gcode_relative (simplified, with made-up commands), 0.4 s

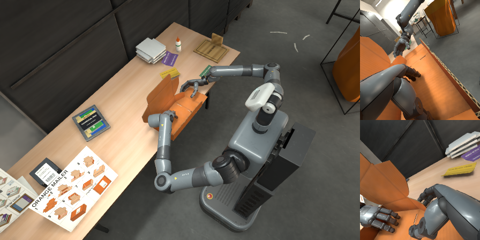R 564 -191 960, -7 95 -31, 99 4 -10, 62, tips 17 8 123, 27 87 124, 6 86 124, -16 86 121. L 538 32 916, 2 -4 -100, -9 100 -4, 96, tips 17 14 121, 29 -106 124, 6 -107 125, -18 -107 121. Base. Camera 10 598 2237, 32 -40 -86, -82 -57 -4

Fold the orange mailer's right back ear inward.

T1 G91 G1 X-33.5 Y40.3 Z3.3 A0.2 B0.0 C2.8 S61.2
T2 G91 G1 X0.0 Y0.0 Z0.0 A0.0 B0.0 C0.0 S88.3
T2 M100 (thumb) -0.5 -2.3 0.8
